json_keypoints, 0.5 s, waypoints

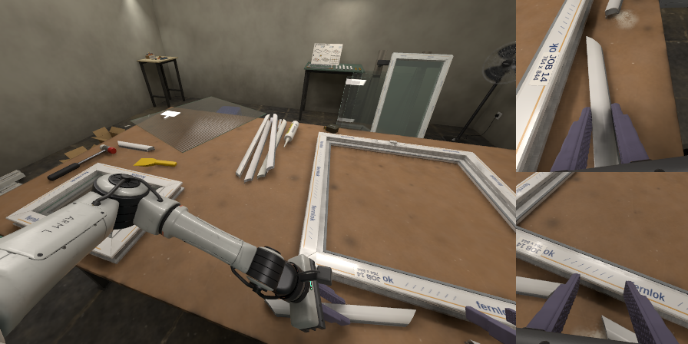R 406 -369 125, 69 18 -71, 25 -97 0, 64. L 370 -113 24, 16 -69 -71, -97 -23 0, 29. Base. Head 17 38. Camera 153 26 572, 75 23 -61, 30 -96 0
{"right": {"points": [323.6, -390.0, 210.2, 395.2, -328.0, 125.4, 416.5, -409.2, 125.5]}, "left": {"points": [350.6, -30.3, 108.4, 346.3, -118.8, 23.9, 393.8, -107.5, 23.8]}, "base": [0.0, 0.0, 0.000], "head": [0.301, 0.660]}

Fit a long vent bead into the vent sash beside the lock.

{"right": {"points": [333.7, -425.6, 213.8, 407.2, -365.9, 128.9, 425.9, -447.7, 129.1]}, "left": {"points": [350.6, -30.2, 121.5, 360.2, -115.4, 36.9, 380.0, -110.7, 36.8]}}
